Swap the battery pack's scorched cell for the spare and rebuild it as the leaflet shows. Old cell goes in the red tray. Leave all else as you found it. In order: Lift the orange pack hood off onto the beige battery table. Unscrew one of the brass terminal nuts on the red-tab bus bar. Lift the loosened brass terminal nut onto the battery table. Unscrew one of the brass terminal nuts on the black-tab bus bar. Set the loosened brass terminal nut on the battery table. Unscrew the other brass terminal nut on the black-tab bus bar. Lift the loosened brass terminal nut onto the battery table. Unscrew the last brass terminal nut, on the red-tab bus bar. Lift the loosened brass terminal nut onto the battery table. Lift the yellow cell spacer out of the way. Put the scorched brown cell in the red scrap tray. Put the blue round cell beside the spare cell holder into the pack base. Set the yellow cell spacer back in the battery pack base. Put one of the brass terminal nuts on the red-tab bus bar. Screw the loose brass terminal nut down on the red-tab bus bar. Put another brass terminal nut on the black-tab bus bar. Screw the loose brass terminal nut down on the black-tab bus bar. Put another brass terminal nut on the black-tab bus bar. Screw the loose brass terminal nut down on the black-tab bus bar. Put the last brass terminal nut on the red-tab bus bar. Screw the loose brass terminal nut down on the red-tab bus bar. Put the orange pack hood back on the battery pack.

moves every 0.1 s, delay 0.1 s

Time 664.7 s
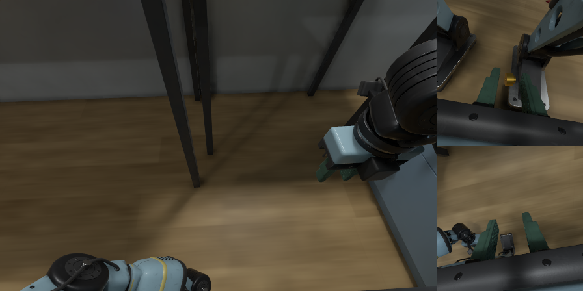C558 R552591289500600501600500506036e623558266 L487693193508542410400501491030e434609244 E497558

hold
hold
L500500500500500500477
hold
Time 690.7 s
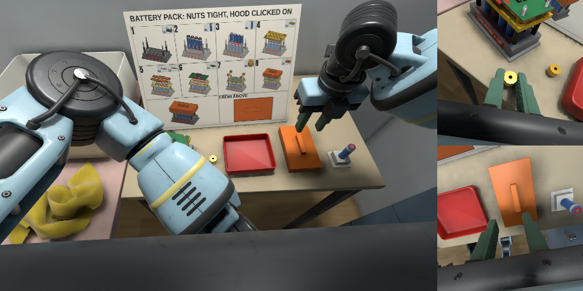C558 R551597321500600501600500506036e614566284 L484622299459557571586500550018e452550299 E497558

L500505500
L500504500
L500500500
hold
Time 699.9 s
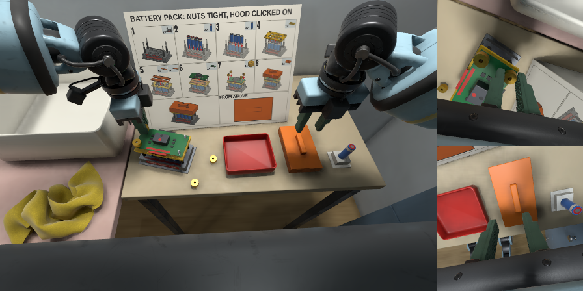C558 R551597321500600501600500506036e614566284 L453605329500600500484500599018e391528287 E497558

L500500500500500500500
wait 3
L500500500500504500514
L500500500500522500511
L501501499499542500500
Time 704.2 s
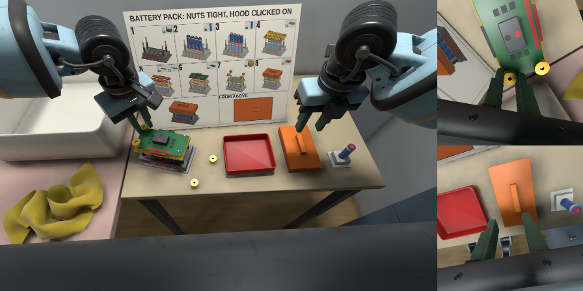C558 R551597321500600501600500506036e614566284 L453605329500600500435500424018e389533287 E497558

L499500500500442499500
L499500500500443500500e499497499
L499500499500443500500
L499500499500443500500
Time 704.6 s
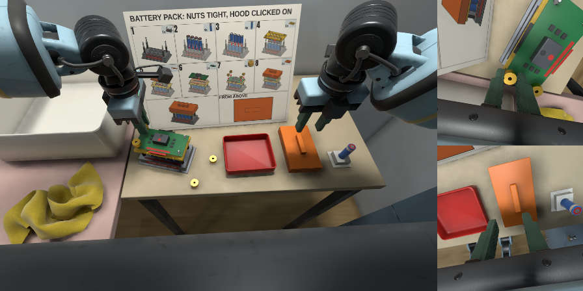C558 R551597321500600501600500506036e614566284 L453605329501600500516500401018e390532287 E497558

L499500499500443500500e502497501
L499500499499443500500
L499500499499443500500
L499500499500443500500e501496500
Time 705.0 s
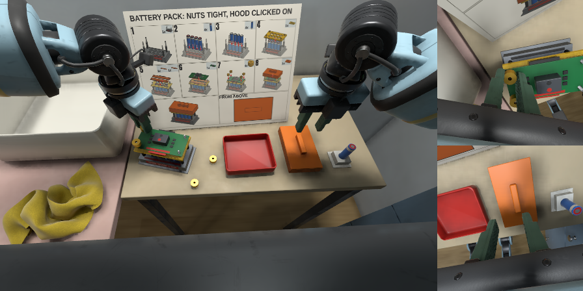C558 R551597321500600501600500506036e614566284 L453604329500600500585500448018e390531287 E497558

L500500499500443499500
L500500499500443499500
L500500499500443500500e502497501
L500500499499443500500
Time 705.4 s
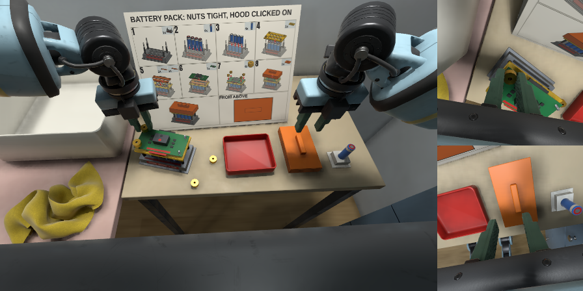C558 R551597322500600501600500506036e614566284 L453605329500600501595500531018e390531287 E497558

L500500499499442499500
L500500499500443499500e501496500
L501500499500443499500
L501500499500444500500
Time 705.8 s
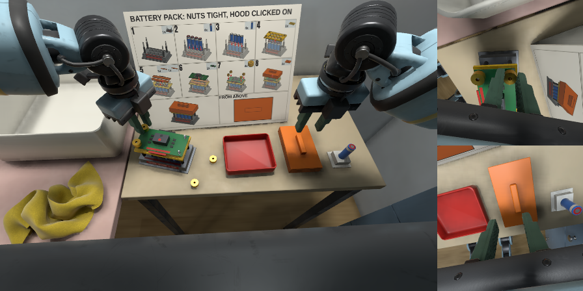C558 R551597321500600501600500506036e614566284 L453605329500600500539500592018e391529287 E497558

L501500499500462500500
L501500499500485499500
hold
hold
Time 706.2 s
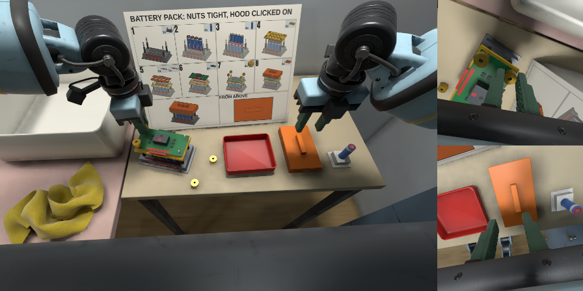C558 R551597321500600501600500506036e614566284 L453605329500600500484500599018e391528287 E497558

L501500500500525500515e500500500
L501500500500549500511
L500500500500558501500
L499500500500557501500e500500500
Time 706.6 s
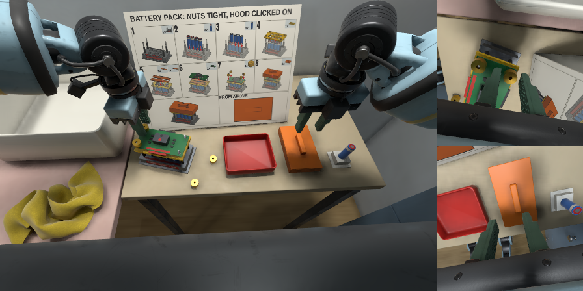C558 R551597321500600501600500506036e614566284 L453605329500600500519500598029e391529287 E497558

L500500500500557500500
L500500500500557500500
L500501500500557501500
L500500500500557500500
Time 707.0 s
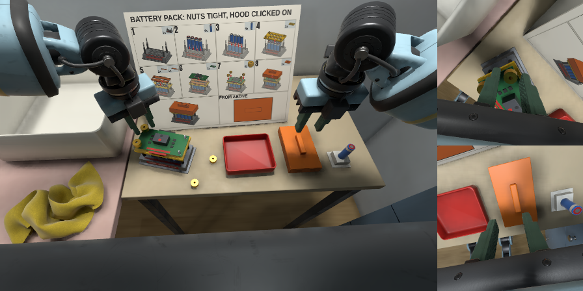C558 R551597322500600501600500506036e614566284 L453605329500600500587500549029e390530287 E497558

L500500500500558500500e500500500
L500500500500558501500
L500499500500557501500
L500500500500557500500
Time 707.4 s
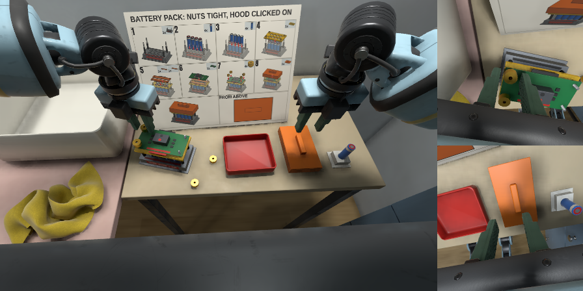C558 R551597322500600501600500506036e614566284 L453605329500600500594500466029e390531287 E497558

L500500501500557500500e498502499
L500500500500557500500
L500500500500557500500
L500500500500558500500e500500500
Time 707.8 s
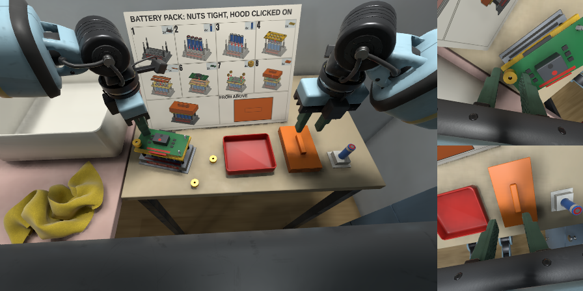C558 R551597321500600501600500506036e614566284 L453605329500600500535500406029e390532287 E497558

L500500500500557501500
L500500500500557501500
L500500500500557500500
L500500500500557500500e500500500
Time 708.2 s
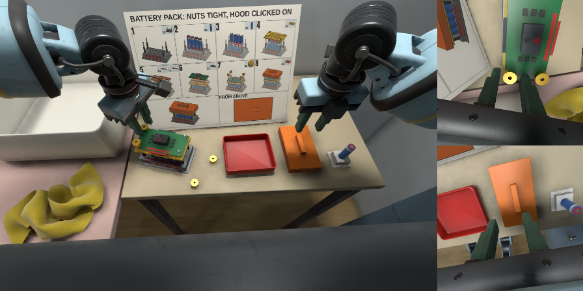C558 R551597321500600501600500506036e614566284 L453605329500600500451500413029e390533287 E497558

L500500500500558501500
L500500500500558501500
L500500500500557500500
L500500500500557500500e500500500
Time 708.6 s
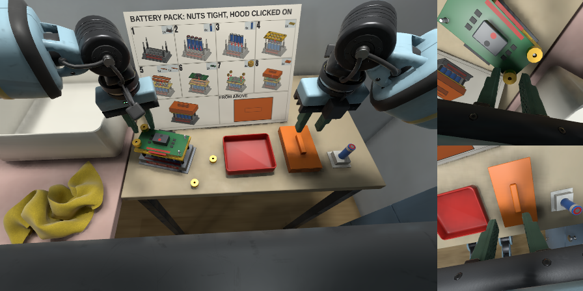C558 R551597321500600501600500506036e614566284 L453605329500600500402500481029e389534287 E497558

L500500500500557501500
L500500500500553501484
L500500500500532500500
L500500500500505500500
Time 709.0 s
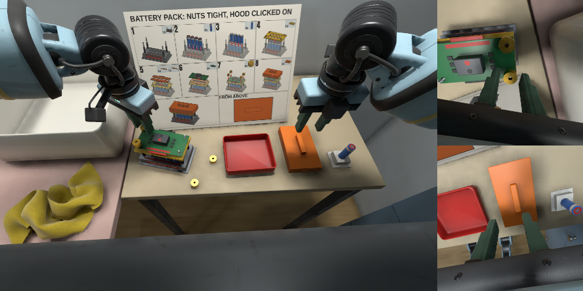C558 R551597321500600501600500506036e614566284 L453605329500600500420500560022e389534287 E497558

L500500500500476500500e502497501
L500500500500454500500
L500500500500445500493
L500500500500443499504e500499500
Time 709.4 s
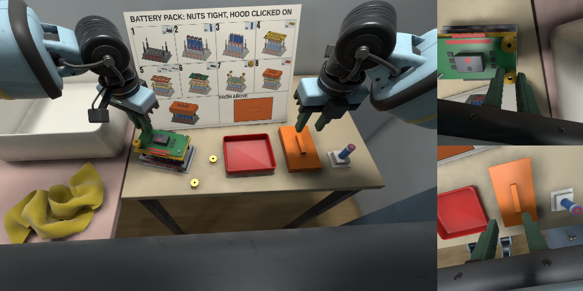C558 R551597322500600501600500506036e614566284 L453605329500600500407500537018e389534287 E497558

L500500500500442499500
L500500500500443499500e499497499
L500500500500443499500
L500500500500443500500
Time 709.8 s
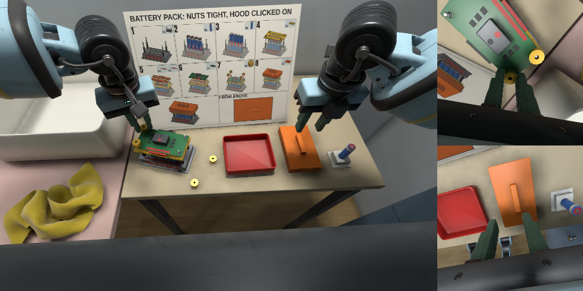C558 R551597321500600501600500506036e614566284 L453605329500600500412500453018e389533287 E497558

L499500500500443500500e499497499
L499500500500443499500
L499500500500443500500
L499500500500443500500e502497501
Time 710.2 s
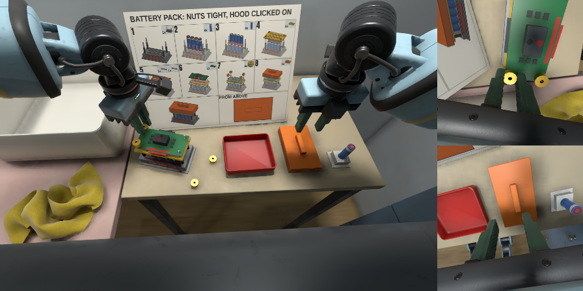C558 R551597321500600501600500506036e613566284 L453605329500600500478500403018e389533287 E497558

L499500500500443500500
L499500499500442500500
L499500499500442500500e499497499
L500500499500443500500
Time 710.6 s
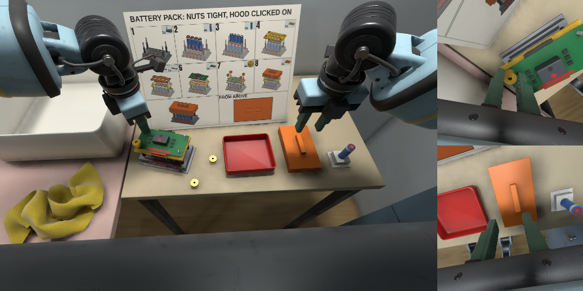C558 R551597321500600501600500506036e613566284 L453605329500600500560500420018e390532287 E497558

L500500499500443500500
L500500499500443499500e501496500
L500500499500443499500
L500500499499443499500
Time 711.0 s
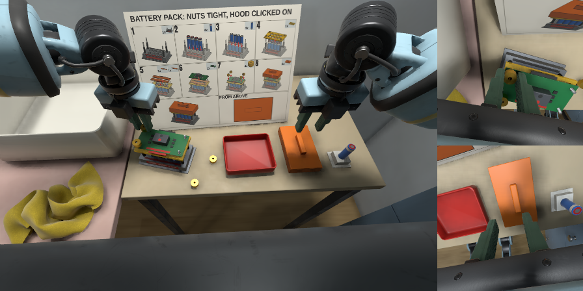C558 R551597321500600501600500506036e614566284 L453605329500600500600500493018e390531287 E497558

L500501499499443500500
L500501499500443500500e501495500
L500501499500443500500
L500501499500443499500
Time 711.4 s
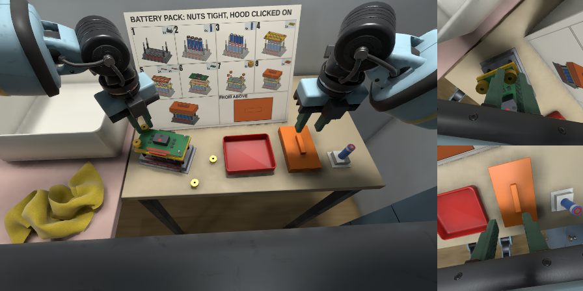C558 R551597322500600501600500506036e614566284 L453605329500600500570500571018e390530287 E497558

L500501499500443499500
L500501499499447499500e501496500
L500501499499467500500
L500501499500488500500
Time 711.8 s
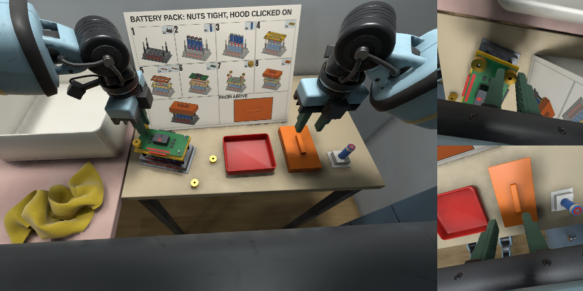C558 R551597322500600501600500506036e614566284 L453605329500600500494500600018e391529287 E497558

hold
hold
L500500500500500500500
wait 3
L500500500500522500514
